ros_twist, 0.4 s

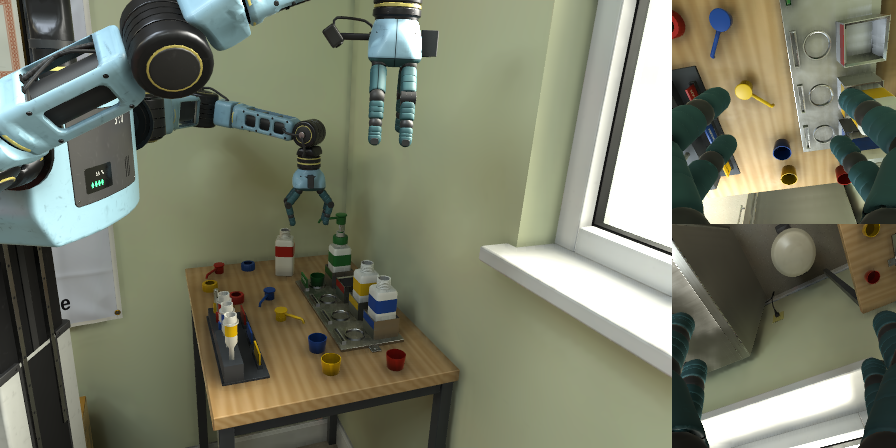R 576 -114 561, 0 0 -100, 0 100 0, 112, tips 19 -66 131, 19 66 131, -19 66 131, -19 -66 131. L 402 450 252, 1 0 -100, 97 24 1, 69, tips 19 43 131, 19 -43 131, -19 -43 131, -19 42 131. Base. Camera 553 -787 642, -6 95 -31, 100 7 4

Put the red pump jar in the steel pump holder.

right_twist: {linear: {x: -0.001, y: 0.000, z: 0.000}, angular: {x: 0.00, y: 0.00, z: 0.00}}
right_gripper: {position: 0.112}
right_thumb: {thumb_x: 0.000, thumb_y: 0.000, thumb_z: 0.000}
right_index: {index_x: 0.000, index_y: 0.000, index_z: 0.000}
right_middle: {middle_x: 0.000, middle_y: 0.000, middle_z: 0.000}
right_ring: {ring_x: 0.000, ring_y: 0.000, ring_z: 0.000}
left_twist: {linear: {x: -0.111, y: 0.235, z: -0.088}, angular: {x: 0.00, y: 0.00, z: -0.19}}
left_gripper: {position: 0.070}
left_thumb: {thumb_x: 0.000, thumb_y: 0.000, thumb_z: 0.000}
left_index: {index_x: 0.000, index_y: 0.000, index_z: 0.000}
left_middle: {middle_x: 0.000, middle_y: 0.000, middle_z: 0.000}
left_ring: {ring_x: 0.000, ring_y: 0.000, ring_z: 0.000}
cmd_vel: {linear: {x: 0.000, y: 0.000}, angular: {z: 0.000}}
